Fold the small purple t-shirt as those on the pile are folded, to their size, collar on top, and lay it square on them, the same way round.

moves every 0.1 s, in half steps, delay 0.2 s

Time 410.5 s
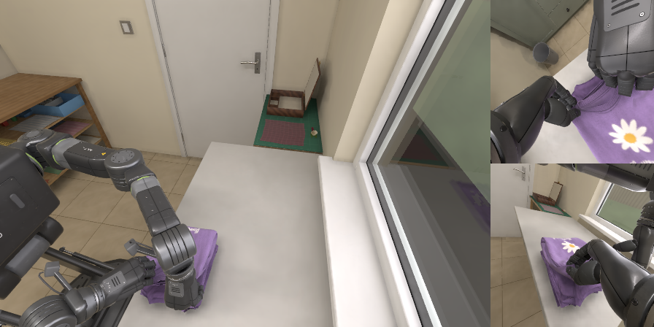C542 R429662315509588547578465552000t518547622i521561627m503557626r487549622l473551609e362650219 L462662306509585551516448584000t516467624i521452625m504453625r487453622l472451609e417609362

R496516495504500500500 L496516495505500498500
R496518495504502500500 L495518493505500498500
R496516495504502498500 L498516495505500498500
R496514495 L496514495506500499500
R498510496502500499500 L497510497
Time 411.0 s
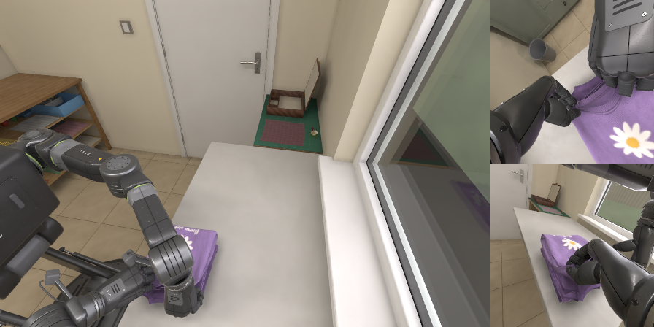C542 R428666314509586550578463550000t518547622i521561627m503557626r487549622l473551609e359652218 L461666305510583555515444582000t516467624i521452625m504453625r487453622l472451609e416611358

R497508499503500501500 L497506497504500498500
L498502501
Rr501494497
hold
hold
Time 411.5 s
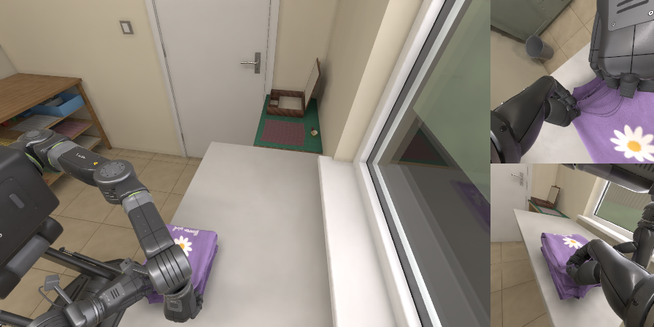C542 R428667313510585551578461549000t518547622i521562627m503557626r487549621l473551609e356652217 L461668304510581558514441580000t516467624i521452625m504453625r487453622l472451609e414612354

hold
R498504501
hold
hold
R499498503500500500500
hold
hold
hold
R499498503500500500500
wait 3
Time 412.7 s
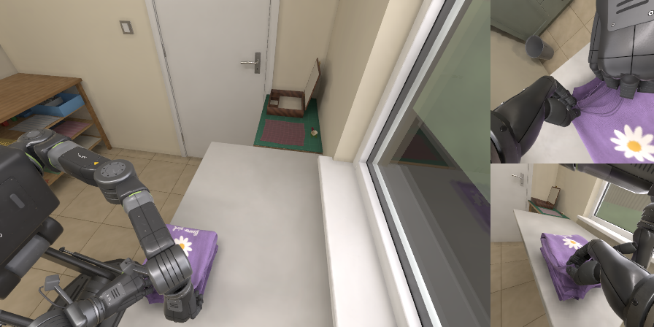C542 R429667313510585551577461550000t518547622i521562627m503557626r488546620l473551609e356652217 L461668304511581558514441580000t516467624i521452625m504453625r487453622l472451609e414612354

R499498503
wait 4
Rt503529482i498472488m501489494r500501500l499503501 Lt505459479i497521489m501509494r500497500l499498500
Rt499507495i499489494m501501497r499513502l497511502 Lt502480492i500501498m500493499r500491500l498490502
Rt497479502i499510498m501516499r499523503l498522501 Lt499507499i500479501m500478501r499472502l498477501
Rt497469503i499516498r499525502l500524499 Lt499518500i500473500m500475501r499472501l500476500
Rt497466503i500518499m500520500r501518500 Lt499524501i499474499m501481499r501481499
Rt499481501i500510500m500510500r501511499l501509499 Lt499515501i499485499m501486499r501492498l501491499
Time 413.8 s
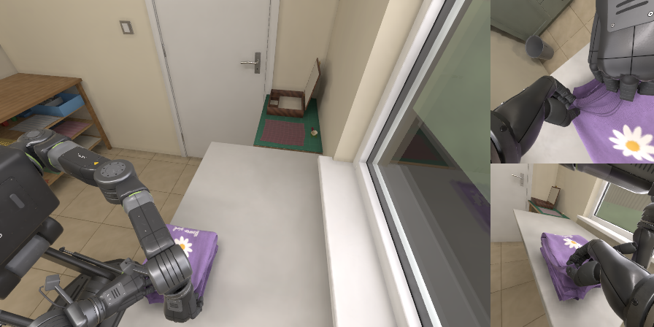C542 R429667313510585551578461550011t516539622i521564625m504565625r487562622l470566611e356652218 L461668304511581558514441580010t516466623i522441626m503439626r487435623l470435611e414612354

Rt500495500m500505500r501507499l501504499 Lt500505500i499489500m501488500l502494499
Ri500499500r500504500l501502500 Lt500499500i500491500m500490500
Ri500499500m500499500 Lt500499500i500492501m500492501
Rt500501500 Li500493501m500493501
R498498501498500501500 L498502501498500501500
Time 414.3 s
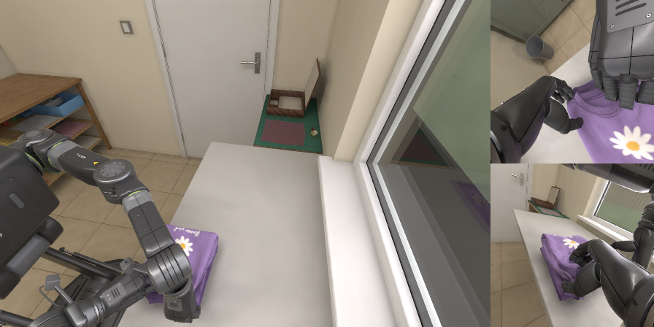C542 R429667313510585551578461550048t515515624i521578625m504578625r488578621l472580609e356652218 L461667304511581558514441580047t515485624i520423624m504422624r487422622l472420609e414612354

R497502499495502502500 L497502499496500502500i501494501m500496501
R497500497491502504500 L497498499494500501500
R496494495486500504500 L496494495490500502500m499498501
R497490493484500503500 L495492493488500503500i500496500m499500501
R495488489482500504500 L495492489486500502500i500498500m500504500
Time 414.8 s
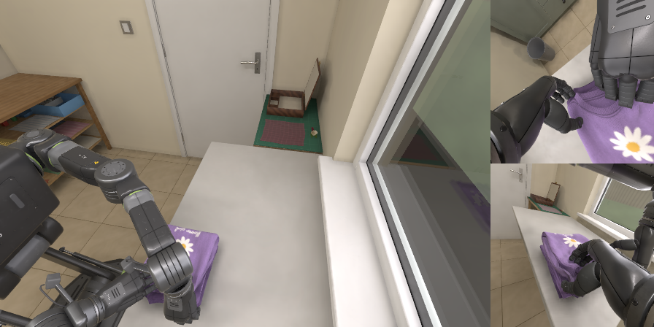C542 R428668313509587548579464550047t515516624i521578625m504578625r488578622l472580609e357652218 L461667303510582556514443581050t515485624i521421625m504418625r487422622l473420609e414612355

R493488484482500504500 L495490483484500503500i500501500m500505500
R491490475482500504500 L494488476482500504500i500504500
R491492474482500504500 L494490476482500504500i500505500
R491492475484500503500 L495492478482500504500
R493490484486500504500 L497490484482500504500
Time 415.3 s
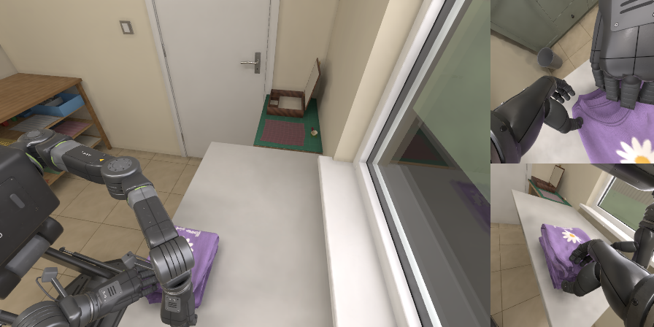C542 R427666307506594533580476555047t515516624i521578625m504578625r488578622l472580609e361645216 L460665297508590542516457589049t515485624i521420626m504422626r487422622l473420609e416613358

R495488493488500503500 L499488494484500503500
R496484502490500502500 L501484502487500501500
R498480505490500502500 L500480504487500501500e510492522
R498476505492500501500 L499476503487500501500e509486520
R497474503492498501500 L500472504490500502500e505486517
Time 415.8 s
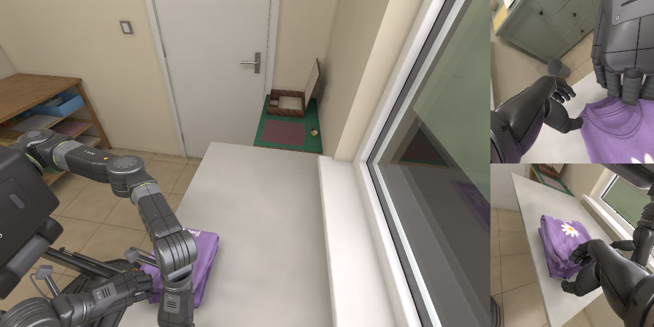C542 R426663303503598522580484557047t515516624i521578625m504578625r488578622l472580609e364641216 L460663293505595529517470594047t515485624i521422626m504422626r487422622l473420609e417613363

R497470503492498501500 L500470504490500502500e506488513
R499468503494500501500 L502466504490500502500e503486512
R497468503494500501500 L502466504492500501500e501482508
R497468503 L499468503494500501500e501480506
R497472503 L499472503495500502500e499484503
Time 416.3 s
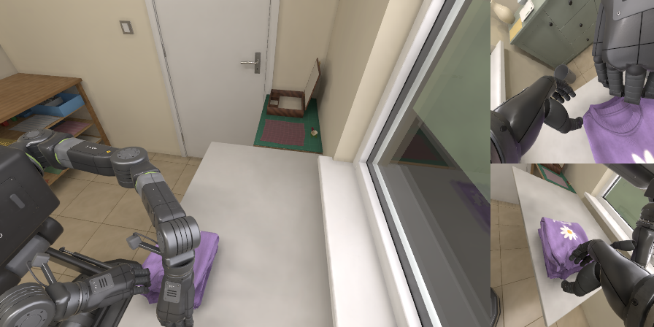C542 R426657303502599516580489559047t515516624i521578625m504578625r488578622l472580609e368638217 L461656293504598521517479596047t515485624i521422626m504422626r487422622l473420609e419610367

R499478503 L499478503496500502500
R499488503498500501500 L499486503
L499492503
hold
hold
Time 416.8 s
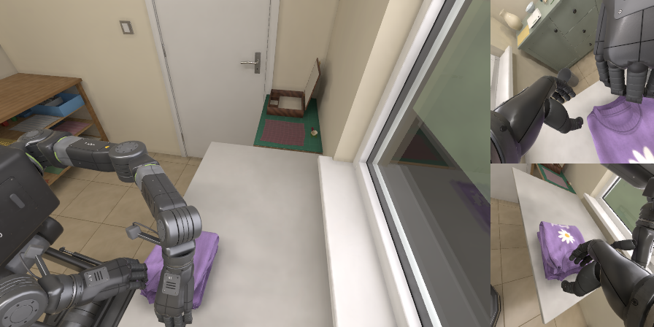C542 R425651303502599513580491559047t515516624i521578625m504578625r488578622l472580609e371634218 L461650293503599517518483597047t515485624i521422626m504422626r487422622l473420609e419606368

R496490500500502500500 L500488509498498501500
R495482498498504501500 L501476517497496499500
R496474495496504500500 L506462528496494500500
R496468495496506500500 L510454537494494501500
R494462492496508502500 L512448547494492501500
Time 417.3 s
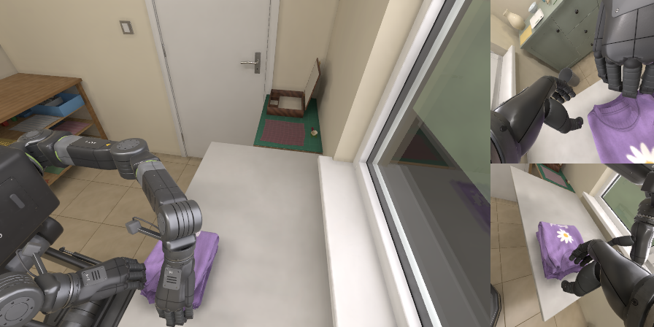C542 R425648302502599512581492557047t515516624i521578625m504578625r488578622l472580609e372632218 L462646296503599515515484598047t515485624i521422626m504422626r487422622l473420609e420604372

R493460488496508502500 L513446553494492501500
R492462486496508500500 L512452558494492501500
R491466484496510500500 L513462560494492501500
R493470484495510502500 L515468563494492501500e501488556
R495470483495510502500 L514470566494492501500
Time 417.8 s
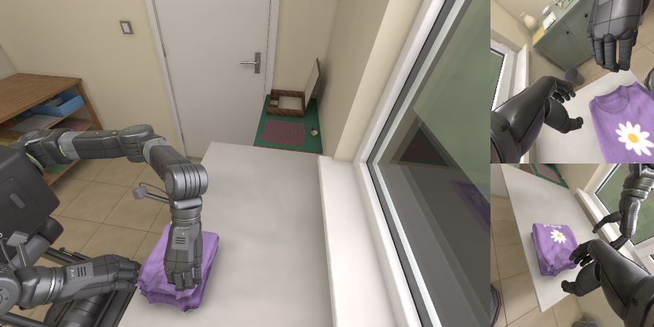C542 R423639299502600508586494551047t515516624i521578625m504578625r488578622l472580609e373626217 L465634310502600509508490599047t515485624i521422626m504422626r487422622l473420609e421601386

R492470482496510502500 L515474568496492500500
R491470480496512502500 L515474570496492500500
R492472477496512502500 L514476572496492500500
R492476477496512502500 L514478572496494502500
R492476477496512500500 L515480574496494502500e490496546
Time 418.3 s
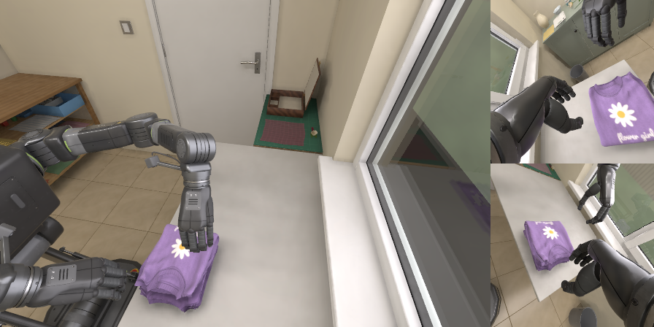C542 R422632293501600505590497543047t515516624i521578625m504578625r488578622l472580609e373622216 L469628326501600505501495600047t515485624i521422626m504422626r487422622l473420609e420599399

R491478475496512500500 L516482576496492502500e488494547
R491480475496512502500 L516484580496494500500
R492482473496512502500 L516488580496494500500
R493486475498512501500 L516492576498494501500
R493490479498510501500 L513494564
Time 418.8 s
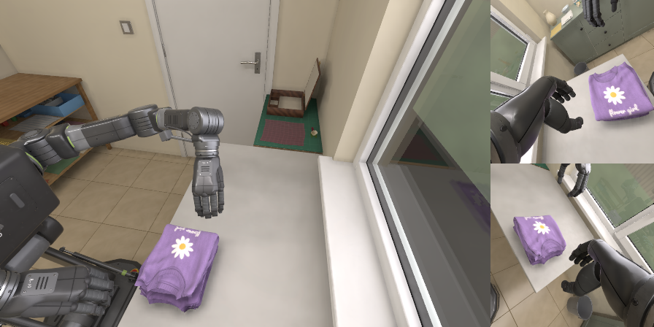C542 R420627286501600502594499533047t515516624i521578625m504578625r488578622l472580609e371617214 L474623346501600501495499600047t515485624i521422626m504422626r487422622l473420609e418599412

R494492481498508501500 L509496551500496500500
R496494486498506501500 L505496535
R497496493 L502496519
hold
R498498501
